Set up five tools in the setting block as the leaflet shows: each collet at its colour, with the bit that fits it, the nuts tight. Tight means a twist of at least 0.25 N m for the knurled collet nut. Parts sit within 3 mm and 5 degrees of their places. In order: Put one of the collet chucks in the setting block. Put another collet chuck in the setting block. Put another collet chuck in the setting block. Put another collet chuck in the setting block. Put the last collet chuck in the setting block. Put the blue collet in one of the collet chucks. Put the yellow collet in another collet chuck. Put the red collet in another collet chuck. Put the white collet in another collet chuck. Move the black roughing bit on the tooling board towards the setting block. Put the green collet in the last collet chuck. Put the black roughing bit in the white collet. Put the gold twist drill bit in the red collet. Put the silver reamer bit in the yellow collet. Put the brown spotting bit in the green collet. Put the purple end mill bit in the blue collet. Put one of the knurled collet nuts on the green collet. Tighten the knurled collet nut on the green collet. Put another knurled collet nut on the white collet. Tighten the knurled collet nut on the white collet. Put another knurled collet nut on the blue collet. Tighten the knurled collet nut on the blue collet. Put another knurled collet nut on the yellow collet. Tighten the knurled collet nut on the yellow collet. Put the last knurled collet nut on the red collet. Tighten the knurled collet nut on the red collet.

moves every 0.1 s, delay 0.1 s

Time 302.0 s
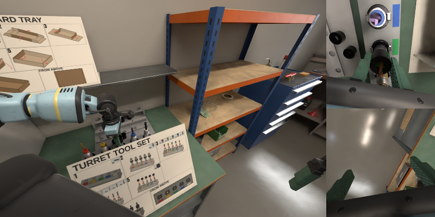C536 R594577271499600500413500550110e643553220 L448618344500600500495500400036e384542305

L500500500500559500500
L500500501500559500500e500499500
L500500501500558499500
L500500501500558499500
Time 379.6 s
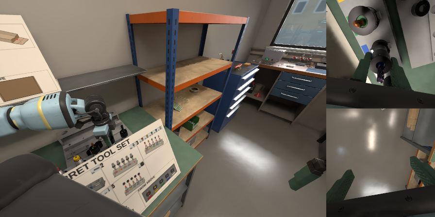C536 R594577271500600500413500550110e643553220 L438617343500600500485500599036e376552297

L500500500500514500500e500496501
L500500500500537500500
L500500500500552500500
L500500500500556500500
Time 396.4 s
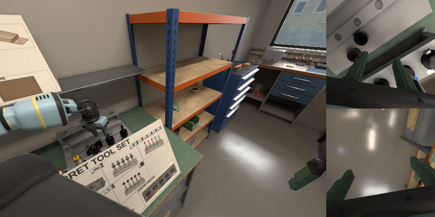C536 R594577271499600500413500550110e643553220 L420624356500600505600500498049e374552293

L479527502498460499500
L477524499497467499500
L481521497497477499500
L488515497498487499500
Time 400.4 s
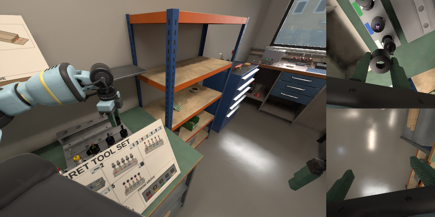C536 R594578271499600500413500550110e643553220 L450590348499600500501500600037e385544307

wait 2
B500500501
B503498508
B508494520
B513489535
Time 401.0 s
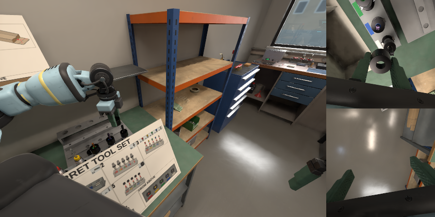C536 R594577271500600500413500550110e643553220 L450590348500600500501500600037e386544307

L502500502 B517485548
B521483558
B525481566
B527480571
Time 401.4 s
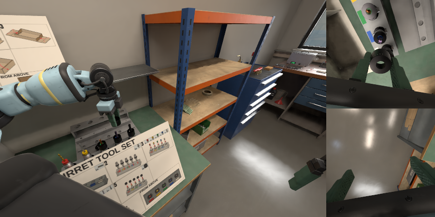C536 R594577271500600500413500550110e643553220 L450590348500600500501500600037e385544307

B527480572
B526480570
B524481566
B521484558
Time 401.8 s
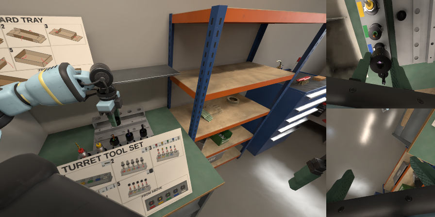C536 R594578271499600500413500550110e642553220 L450590348500600500501500600037e385544306

B518487547
B513490535
B507494521
hold
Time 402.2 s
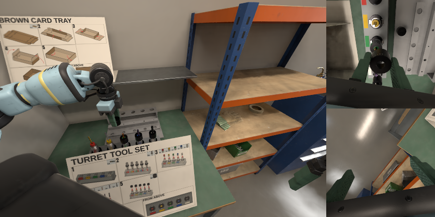C536 R594578271499600500413500550110e642553219 L450590348500600500501500600037e385544306

hold
hold
hold
hold
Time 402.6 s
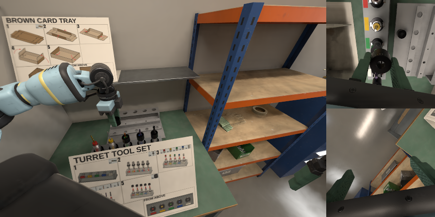C536 R594577271500600500413500550110e643553220 L450590348500600500501500600037e386544307

hold
hold
L489503494500498500500
L478506489500495500500
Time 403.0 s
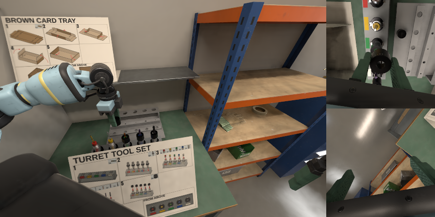C536 R594577271500600500413500550110e643553220 L450590348500600500501500600037e385544306

L475507488500495500500
L479507490500496500500
L486509493500497500500
L492511496500498500500
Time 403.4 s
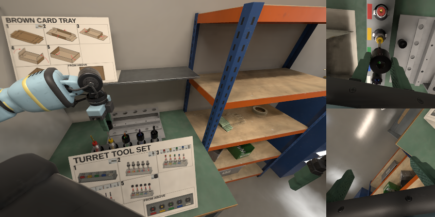C536 R594577271500600500413500550110e643553220 L441593343500600500494500600037e378546299

L496507498
hold
hold
hold
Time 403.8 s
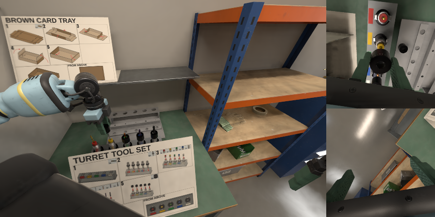C536 R594577271500600500413500550110e643553220 L438596342500600500492500600037e376547296

hold
L501506501
L502513501
L502521501
L501526500
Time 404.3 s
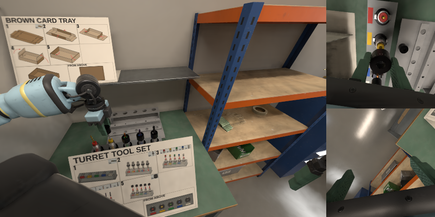C536 R594577271500600500413500550110e643553220 L439599342500600500492500600037e376547297

L500529500
L500528500
L500522500
L500515500
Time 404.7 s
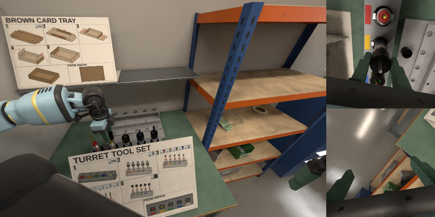C536 R594577271500600500413500550110e643553220 L439612342500600500493500600037e377551297

L500511500
L500509500
L500505500
L500502501500503499500
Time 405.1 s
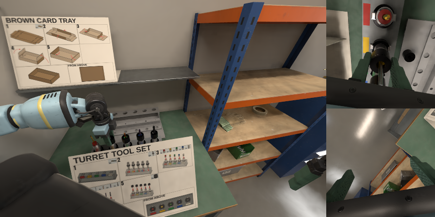C536 R594577271500600500413500550110e643553220 L439617342499600500493500600037e377552297

L500501501500524500500
L501501500500546500500e501498501
L501501500500555500500
L501501500500557500500
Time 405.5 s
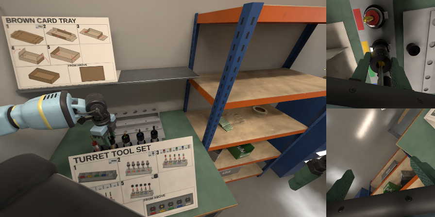C536 R594578271500600500413500550110e643553220 L439617342500600500527500596037e377551297

L501501500500558500500
L500501500500558500500
L500501500500558500500e500498500
L500501500500558500500
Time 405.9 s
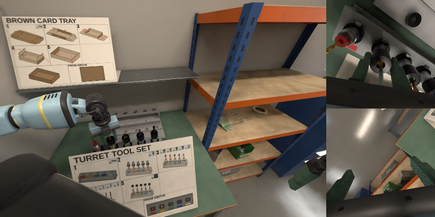C536 R594578272499600500413500550110e643553220 L439617342500600500590500543037e377552297

L500501500500558500500
L500501500501557500500
L500501500501557500500
L500501500500557500500e500497501
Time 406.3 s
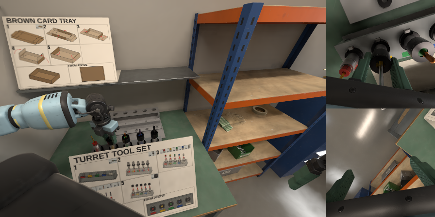C536 R594578272500600500413500550110e643553220 L439617342500600500591500458037e377551297

L500501500500557500500
L500501500500557500500
L500501501500558500500
L500501501500558500500
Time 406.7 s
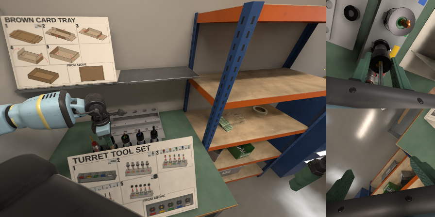C536 R594577271500600500413500550110e643553220 L438617342500600500527500404037e376550297

L500501501500557500500
L500501501500557500500
L500501501500557500500e500497500
L500501501500557500500
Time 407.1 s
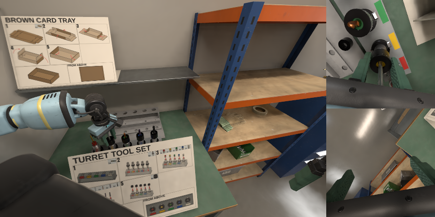C536 R594577271500600500413500550110e643553220 L438617342500600500444500417037e377551297

L500501501500557500500
L501501501500557500500
L501501501500557499500
L501501501500557499500
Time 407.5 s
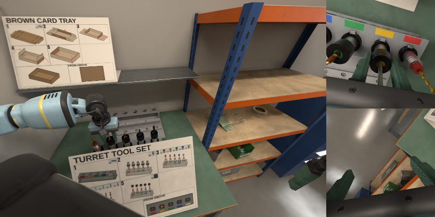C536 R594577271499600500413500550110e643553220 L439617342500600500401499488037e377551298

L501501501501557500500e500497500
L501501501501553500500
L501501501500533499500
L501501501500512499500
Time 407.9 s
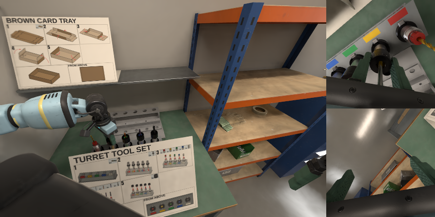C536 R594577272500600500413500550110e643553220 L439617343500600500425500566037e377550298

hold
hold
L501501501500500500510
hold
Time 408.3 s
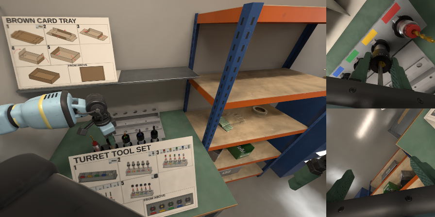C536 R594578272500600500413500550110e643553220 L439617343500600500433500574037e377550298

hold
hold
L500500500500495499500
L500500499500475500500
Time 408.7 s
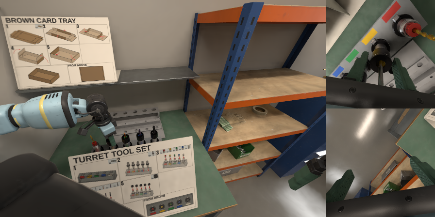C536 R594578271500600500413500550110e643553220 L439617343500600500433500574047e377550298

L499500499500454500500
L500500500500444500500
L500500500500442500500
L500500500500442500500e500498500
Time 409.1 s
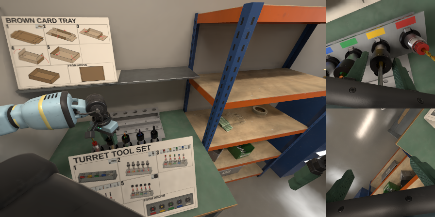C536 R594578272500600500413500550110e643553220 L439617342500600500403500525047e377551297

L499500500500442500500
L500500500500442500500
L500501500500442500500
L500500500500442500500
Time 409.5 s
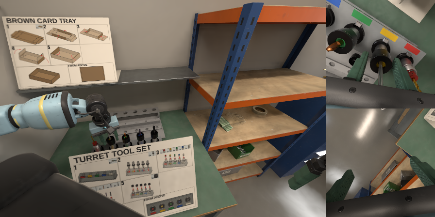C536 R594578272500600500413500550110e643553220 L439618343500600500419500441047e377551298

L500500500500442500500
L500499500500442500500e499497500
L500500500500442500500
L500500500500442500500
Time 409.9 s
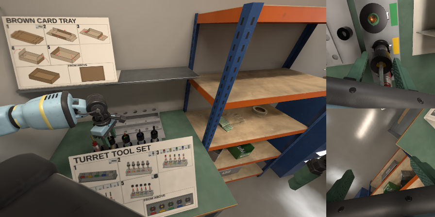C536 R594577271500600500413500550110e643553220 L439617342500600500494500400047e377551297

L500500500500442500500
L500500500500442500500
L500500500500442500500
L500500500500442500500e499498499
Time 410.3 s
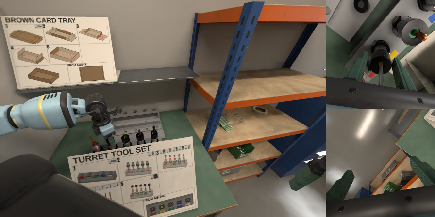C536 R594577271500600500413500550110e643553220 L439617342500600500573500432047e377551297

L500500500500442500500
L500500500500442500500
L500501500500443500500
L500500500500442500500
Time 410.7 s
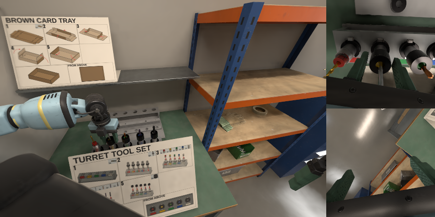C536 R594577271500600500413500550110e643553220 L439617342500600500599500512047e377551297

L500500500500442500500
L500500500500442500500e501497501
L500500500500446500460
L500500500500467500460
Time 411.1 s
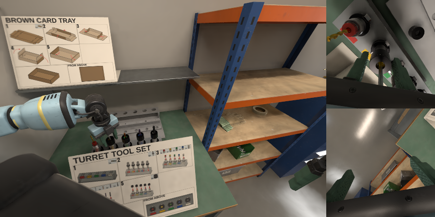C536 R594577271500600500413500550110e643553220 L439617342500600500554500584047e377551297

L500501500499488500460
hold
L500500500500504500500
L500500500500525500500
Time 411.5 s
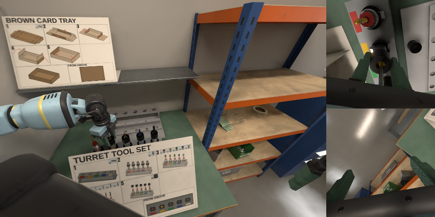C536 R594577271500600500413500550110e643553220 L439617342500600500526500596037e377551297

L500500500500546500500
L501500500500556500500
L501501500500558500500
L500501500500557500500
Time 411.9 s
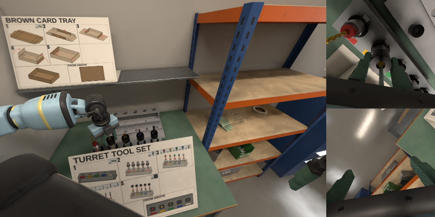C536 R594577271500600500413500550110e643553220 L439617342500600500582500558037e377552297

L500501500500557500500e501497501
L500501500500558500500
L500501500500558500500
L500501500501558500500
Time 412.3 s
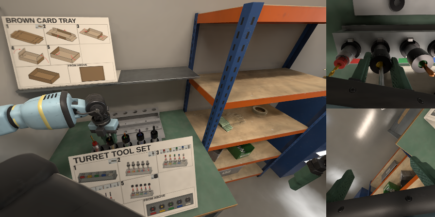C536 R594577271500600500413500550110e643553220 L439617342500600500599500486037e377551297

L500501500501557500500
L501501501500557500500
L501501501500558500500e500497501
L500500500501558500500
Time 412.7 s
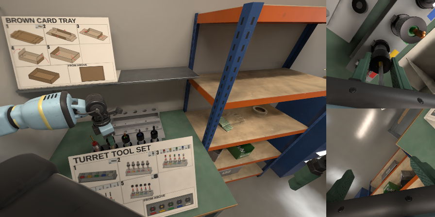C536 R594578271499600500413500550110e643553220 L439617342500600499553499415037e377552297

L500500500501558500500
L500501501501558500500
L500501501500558500500
L501500501500557500500
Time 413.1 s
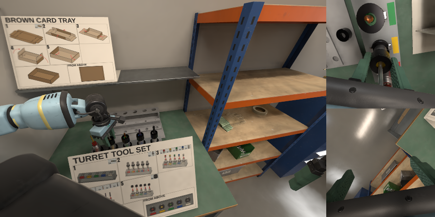C536 R594577271500600500413500550110e643553220 L438617342500600500468500405037e377551297

L501500501501557499500e499497499
L501500501500558499500
L501500501500558500500
L501500500501558499500
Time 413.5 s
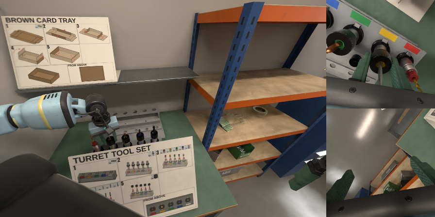C536 R594577271500600500413500550110e643553220 L439617342499600499404499473037e377551298

L501500500500558499500
L501500501500557499500
L501500500500553499500e500497500
L501500500500534499500
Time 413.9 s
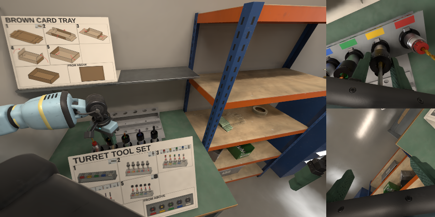C536 R594577271500600500413500550110e643553220 L439617342500600500412500547037e377551297

hold
hold
hold
L501500500500500500510
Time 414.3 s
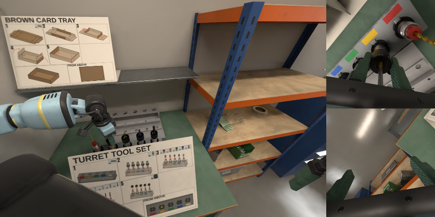C536 R594577271500600500413500550110e643553220 L438617342500600500430500571037e377550297

hold
hold
hold
L499501500500487499500
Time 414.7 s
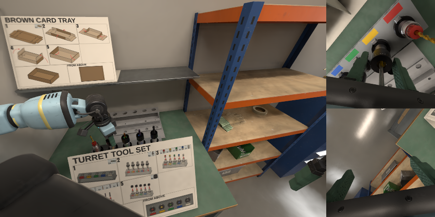C536 R594577271500600500413500550110e643553220 L439617342499600500430500571047e377550297

L499501500500463499500
L500500500500447500500
L500499500500443500500
L500500500500442500500
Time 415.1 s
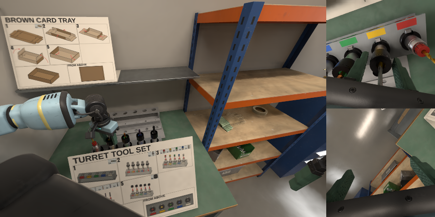C536 R594577271500600500413500550110e643553220 L439617342500600500402500521047e377551297

L500500500499442500500
L501500501500442500500e501497501
L500500500500442500500
L500500500500442500500
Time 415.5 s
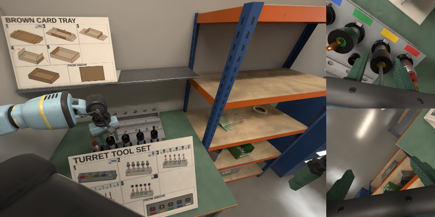C536 R594577272500600500413500550110e643553220 L439618343500600500421500438047e377551298

L499502499499442500500
L500500500500442500500
L500499500500442500500
L500499500500442500500
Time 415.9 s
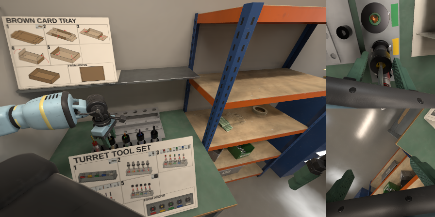C536 R594578272499600500413500550110e643553220 L439618342500600500497500400047e377551297

L500500500500442500500e501497501
L500501500500442500500
L500500500500442500500
L500500500500443500500
